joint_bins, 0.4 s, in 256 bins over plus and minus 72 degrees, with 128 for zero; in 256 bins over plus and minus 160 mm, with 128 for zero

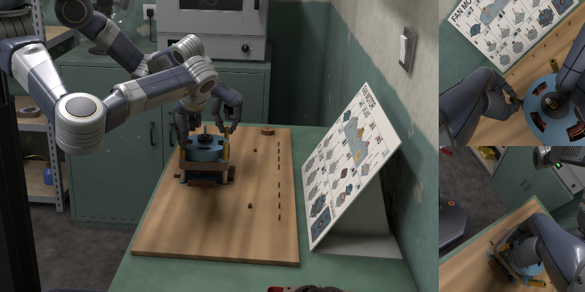R joints 35 67 -81 84 100 -80 -67, 437 -57 126, 0 1 -100, -36 93 0, 1, tips 15 34 124, 16 57 124, 6 43 72, -9 40 63, -21 39 57. L joints 23 48 -64 95 21 -84 40, 542 56 126, 0 0 -100, -99 15 0, 0, tips 15 -36 124, 17 -58 125, 6 -44 70, -10 -40 62, -21 -39 56. Torso joints 645. Base. Camera 635 -1278 643, -8 92 -39, 100 9 2

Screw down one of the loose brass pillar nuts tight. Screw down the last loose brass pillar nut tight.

147 121 120 159 89 155 204 0 128 130 128 128 126 128 128 128 125 128 128 126 128 128 126 141 136 127 116 181 149 51 1 128 128 128 128 128 128 128 128 125 128 128 127 127 128 126 128 128 128 128
